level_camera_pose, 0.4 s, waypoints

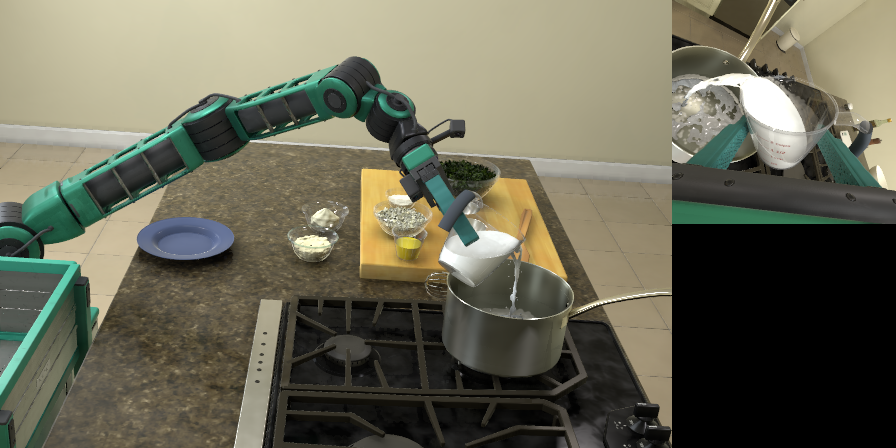R 252 614 1267, 48 51 -71, -33 -65 -69, 97. Camera 849, 3 42 91, 100 -6 0
R563653567548551429467435431097

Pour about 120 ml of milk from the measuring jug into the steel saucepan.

R563653567547551428469433433087
